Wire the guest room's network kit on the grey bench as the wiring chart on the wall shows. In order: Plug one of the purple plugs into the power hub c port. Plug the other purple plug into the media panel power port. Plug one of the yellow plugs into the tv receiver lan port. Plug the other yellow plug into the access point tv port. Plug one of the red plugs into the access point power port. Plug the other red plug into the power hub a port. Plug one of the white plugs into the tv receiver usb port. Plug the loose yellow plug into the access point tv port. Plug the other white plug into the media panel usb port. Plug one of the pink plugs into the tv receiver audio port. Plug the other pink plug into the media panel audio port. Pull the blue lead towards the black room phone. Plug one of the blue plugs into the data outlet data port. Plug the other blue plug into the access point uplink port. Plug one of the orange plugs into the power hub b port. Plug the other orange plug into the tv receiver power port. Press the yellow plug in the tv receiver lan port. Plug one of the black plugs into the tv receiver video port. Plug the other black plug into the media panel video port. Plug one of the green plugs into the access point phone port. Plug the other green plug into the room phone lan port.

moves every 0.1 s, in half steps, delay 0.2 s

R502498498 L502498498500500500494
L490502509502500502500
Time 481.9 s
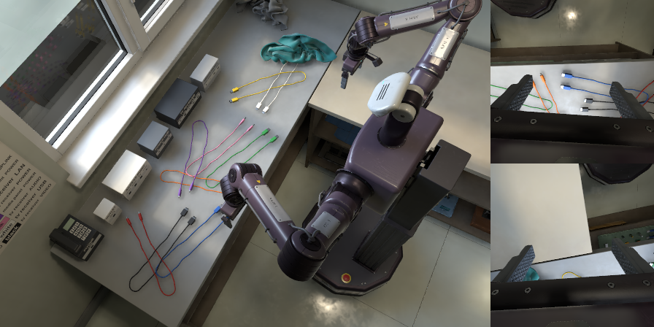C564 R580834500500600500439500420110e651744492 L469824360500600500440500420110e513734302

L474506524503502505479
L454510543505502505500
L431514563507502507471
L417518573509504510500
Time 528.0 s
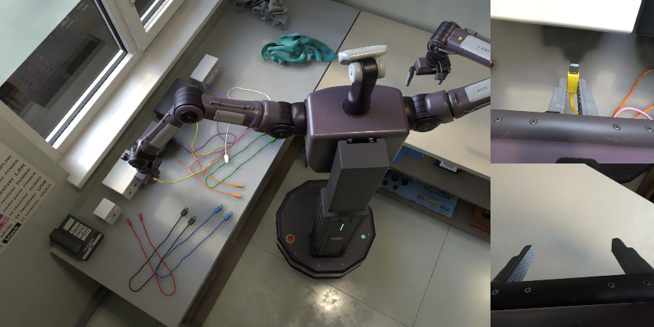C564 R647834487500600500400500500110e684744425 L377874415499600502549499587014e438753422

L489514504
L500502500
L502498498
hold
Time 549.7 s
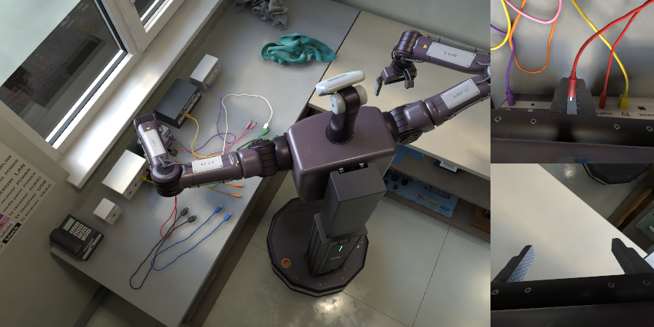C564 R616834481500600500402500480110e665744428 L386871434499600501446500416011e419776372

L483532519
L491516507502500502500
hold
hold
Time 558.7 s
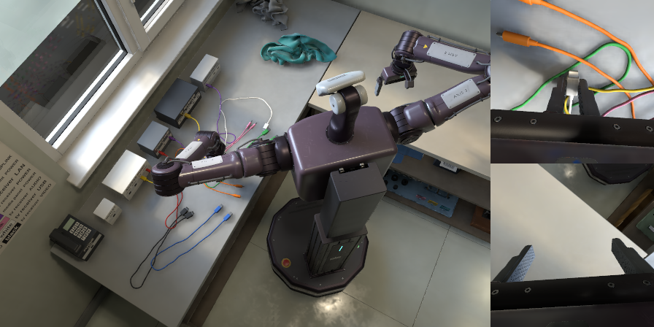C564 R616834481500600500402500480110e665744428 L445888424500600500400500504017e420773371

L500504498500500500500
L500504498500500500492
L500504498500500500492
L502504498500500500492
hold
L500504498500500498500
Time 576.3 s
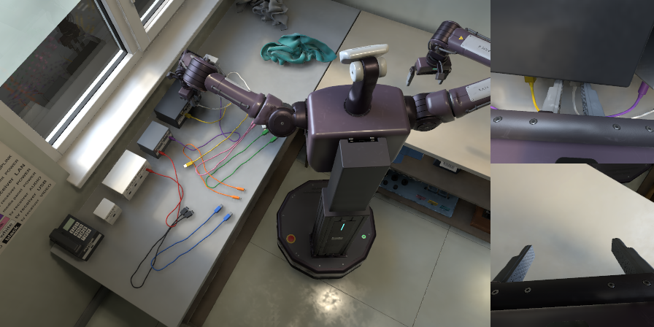C564 R648834487500600500400500500110e685744425 L415874506500600497545503589025e443757452

L492478389502448500500e513444433
L493482381502444500500e512456425
L492490377502442500503e512464425
L491498373500442500500
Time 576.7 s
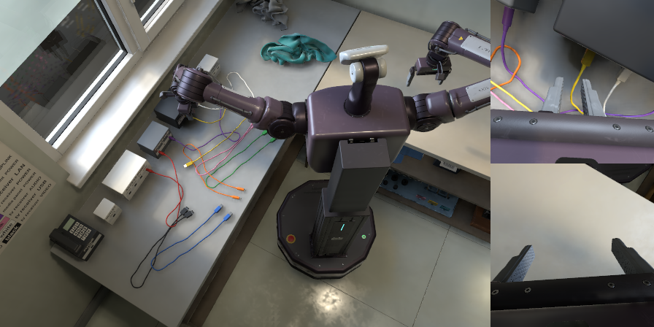C564 R648834487500600500400500500110e685744425 L413869487500600499516501599025e442747435

L491504373500444500500
L492508377500444500500
L494508390498448500500
L495506418498462500500
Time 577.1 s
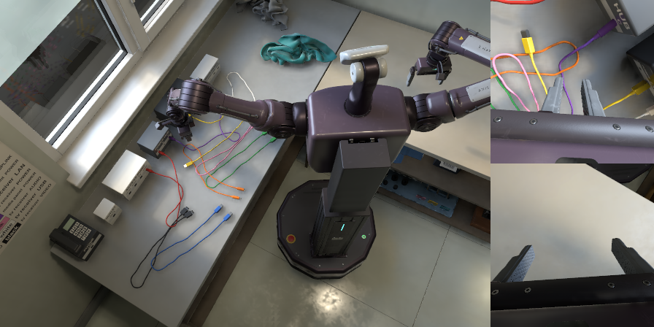C564 R648834487500600500400500500110e685744425 L410868456500600501466499594028e445740419

L497504447500476500500
L500500474
L501498492500498500500
hold
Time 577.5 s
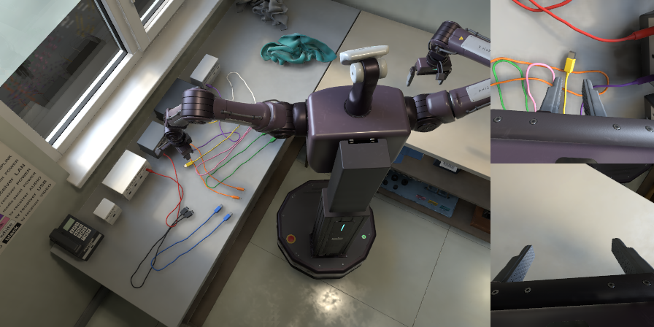C564 R648834487500600500400500500110e685744425 L409869438500600501439499580028e447739411

hold
L500514498500508500500
L502534498498516500497
L502552500498522500500
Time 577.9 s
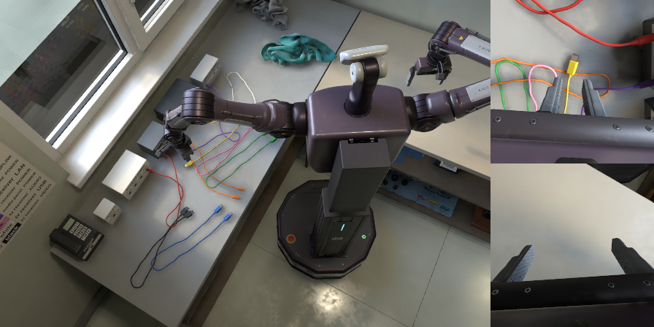C564 R648834487500600500400500500110e685744425 L409870437500600501439499579028e448738411

L502560500500524500500
L500554498500514502500
L502540498500504502500
L502528498
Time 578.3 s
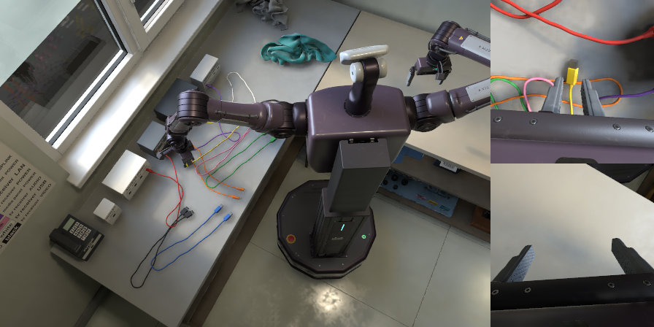C564 R648834487500600500400500500110e685744425 L409882437501600500452501588025e443746414

L502520498
hold
hold
L502498498500500500475
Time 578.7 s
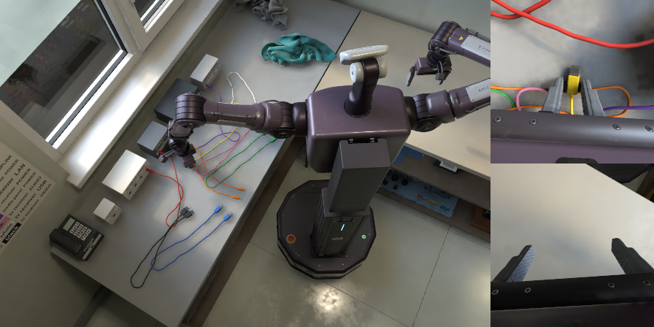C564 R648834487500600500400500500110e685744425 L409888437500600500453500588025e439751416

hold
hold
hold
hold
hold
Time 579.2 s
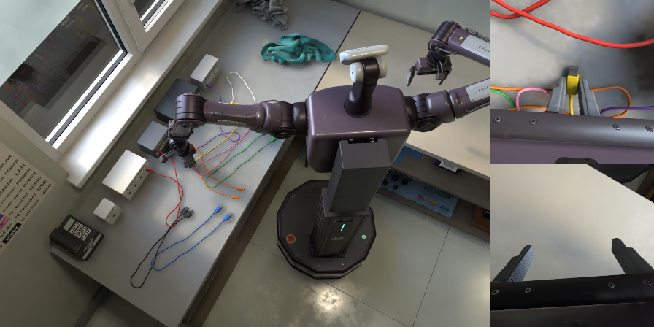C564 R648834487500600500400500500110e685744425 L409888438500600499453501588014e439751416

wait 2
L491486490
L482478485
L483494483
L488514486500500500510
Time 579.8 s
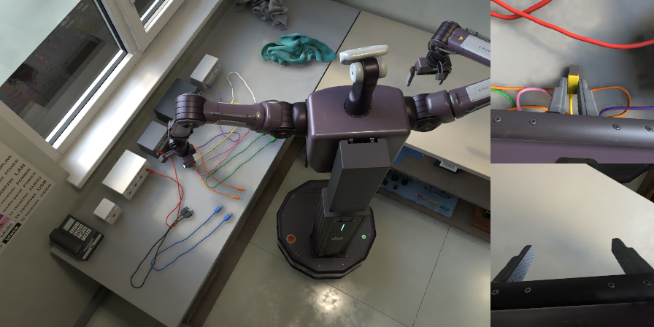C564 R648834487500600500400500500110e685744425 L409888437500600499453501588014e440751416

L493514493500500500504
L498504498
hold
hold
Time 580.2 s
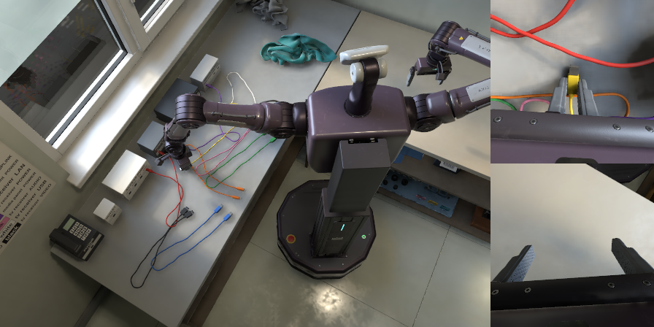C564 R648834487500600500400500500110e685744425 L405888434501600499453501588014e439752416

L500498498500500500497
hold
L502500498
L504504499
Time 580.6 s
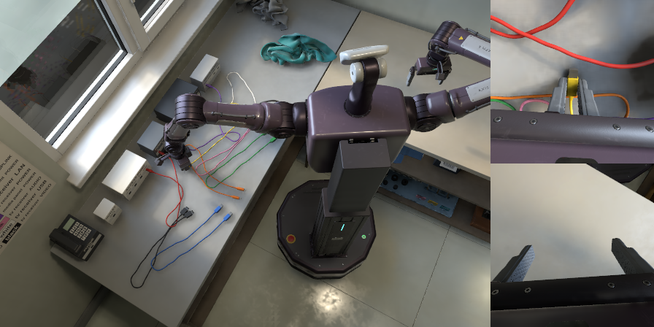C564 R648834487500600500400500500110e685744425 L405888434500600499453501588015e439752416

L504504501
hold
L500500498502500500497
L500500498502500500509
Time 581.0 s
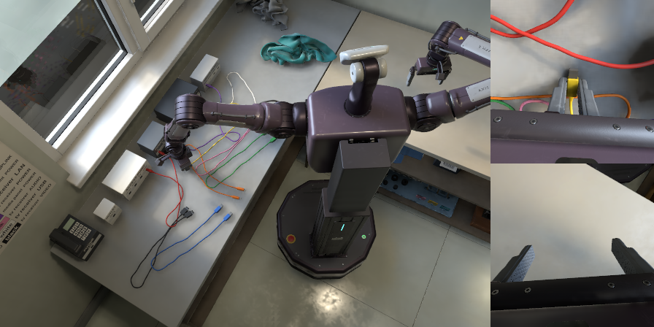C564 R648834487500600500400500500110e685744425 L405889435501600499453501588015e439753416

L502498498500500500490
hold
hold
hold
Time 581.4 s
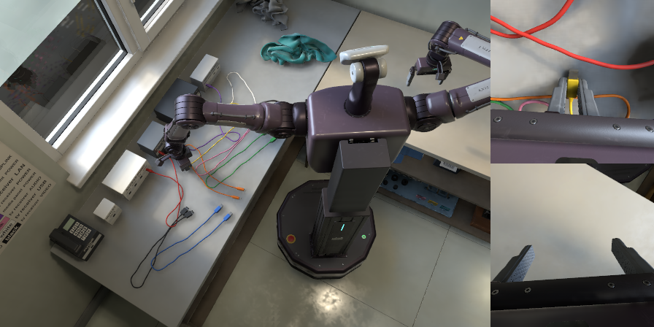C564 R648834487500600500400500500110e685744425 L405889435500600500453500588015e439753416

hold
hold
hold
hold
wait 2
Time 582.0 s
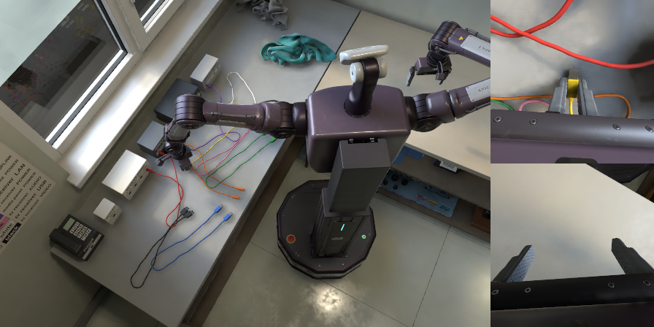C564 R648834487500600500400500500110e685744425 L405889435501600500453501588014e439753416

hold
L502498498
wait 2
L502476498
L499452496500502502500
L484430485500516500500
L470422473500532500500
L454436462500548500500
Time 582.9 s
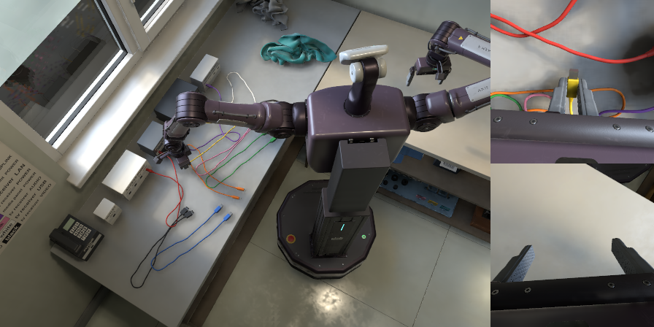C564 R648834487500600500400500500110e685744425 L405884434500600499453500589014e441749415

L441460452500558500500
L432478446502564500500
L430490446502568502500
L430504446501568504500
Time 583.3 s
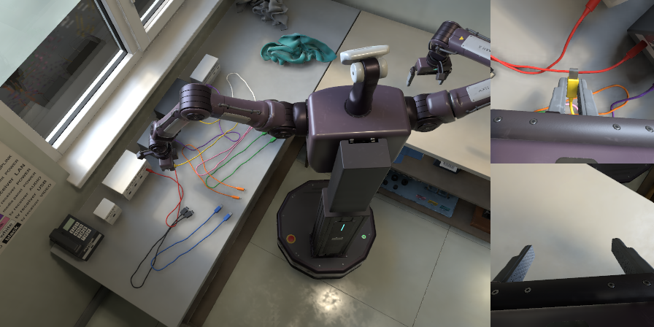C564 R648834487500600500400500500110e685744425 L393870425500600500492500600014e445741417

L431516450501564504500
L437532467501550504500
L445542487501532504500
L459540501499516504500
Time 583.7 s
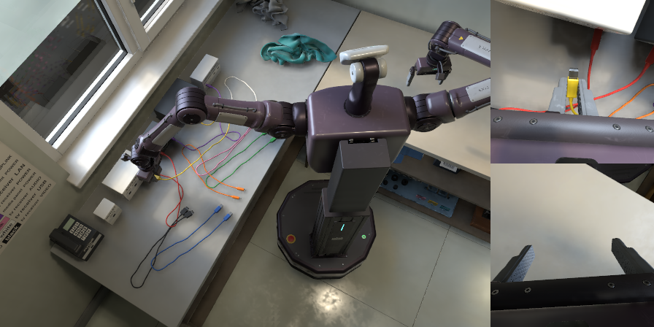C564 R648834487500600500400500500110e685744425 L379871416498600501536500593014e440749419

L474530508500504502500
L491516507
hold
hold
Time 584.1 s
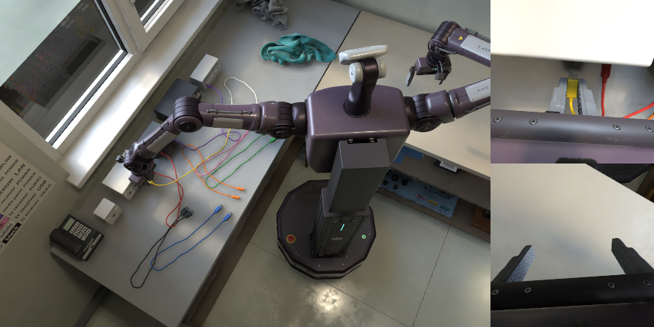C564 R648834487500600500400500500110e685744425 L369880415497600501551500586014e435762420

L500496498
L500498498
hold
hold
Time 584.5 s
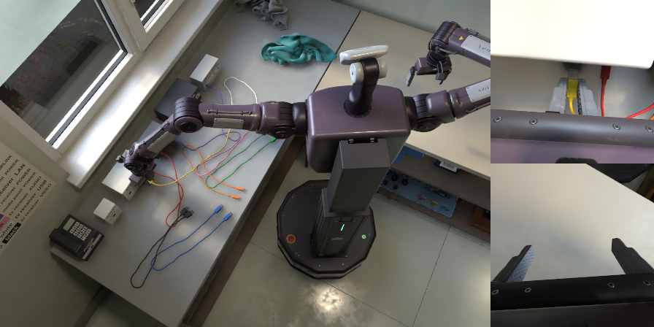C564 R648834487500600500400500500110e685744425 L369880415497600502550500586014e435762420

hold
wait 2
L498498500
L493498503
L491498505
